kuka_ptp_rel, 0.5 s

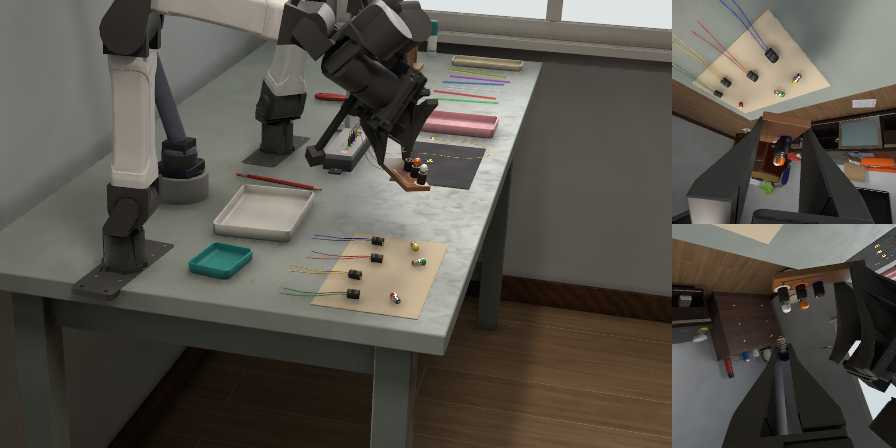R joints 11 1 99 35 51 -23, 439 -135 202, 43 72 -55, -80 58 14, 10. L joints 42 20 83 43 83 -1, 392 -22 134, 34 -46 -82, 72 69 -8, 41. Camera 864 -1654 714, -30 87 -38, 94 34 3

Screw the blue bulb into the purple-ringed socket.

R: PTP_REL {A1 2.66, A2 0.38, A3 0.42, A4 -4.62, A5 0.46, A6 -3.43}
R: GRIP(7.8)
L: PTP_REL {A1 1.94, A2 -0.15, A3 -0.75, A4 -1.99, A5 2.61, A6 6.87}
L: GRIP(30.8)
